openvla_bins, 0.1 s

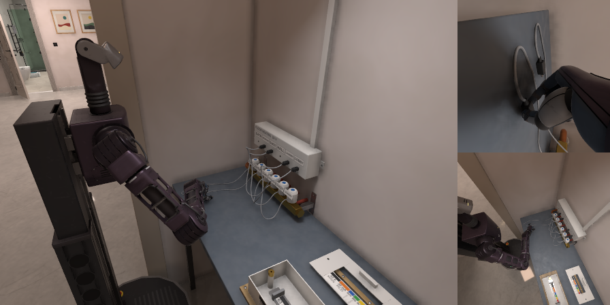R -99 211 1239, 57 54 62, -50 -37 78, 2, tips 13 29 103, 14 51 104, 6 37 56, -8 33 51, -17 34 46. Base. Camera 746, -2 -90 -44

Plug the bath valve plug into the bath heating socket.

128 124 126 128 128 128 0 128 128 128 128 128 128 128 128 127 128 128 128 128 128 128 128 128 128
